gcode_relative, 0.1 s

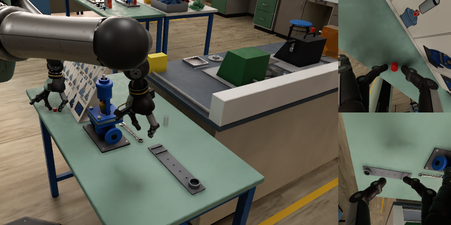R 444 -298 203, 17 4 -98, -26 97 -1, 38, tips 0 -28 145, 23 103 129, 0 27 146, -23 103 129. L 315 291 19, -15 -10 -98, 70 -71 -3, 29, tips 0 24 144, 23 -100 131, 0 -22 146, -23 -103 129. Base. Camera -9 -1039 778, 51 70 -50, 83 -56 7

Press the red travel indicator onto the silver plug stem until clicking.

T1 G91 G1 X0.0 Y0.0 Z0.0 A0.0 B0.0 C0.0 S37.5
T2 G91 G1 X0.0 Y0.0 Z0.0 A0.0 B0.0 C0.0 S23.8
T2 M100 (thumb) 0.0 -2.3 -0.2
T2 M100 (index) 0.0 1.1 1.1
T2 M100 (middle) 0.0 2.7 -0.1
